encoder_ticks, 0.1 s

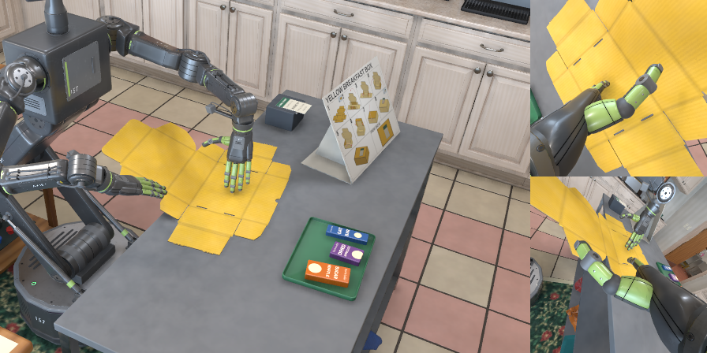R joints 37 62 -27 100 98 -74 -42, 455 -283 902, 3 10 -99, 42 90 10, 90, tips 116 43 47, 27 144 97, 4 154 102, -18 145 97, -38 123 85. L joints 81 6 -76 42 74 -92 -45, 591 115 877, -11 59 -80, -16 78 60, 92, tips 116 -43 47, 27 -143 97, 4 -156 98, -18 -145 98, -38 -123 85. Torso joints 374. Base. Camera 1255 -1318 1946, -30 76 -58, 90 42 8
2464,2749,1736,3190,3166,1210,1571,90,116,43,47,27,144,97,4,154,102,-18,145,97,-38,123,85,2975,2119,1187,2521,2890,1006,1537,92,116,-43,47,27,-143,97,4,-156,98,-18,-145,98,-38,-123,85,374,0,0,2048

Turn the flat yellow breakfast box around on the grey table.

2549,2674,1653,3228,3016,1187,1778,90,116,43,48,27,143,97,4,153,102,-18,146,96,-38,123,85,2973,2102,1170,2493,2880,994,1527,77,116,-43,47,27,-143,97,6,-145,111,-18,-145,97,-38,-123,85,374,0,0,2048
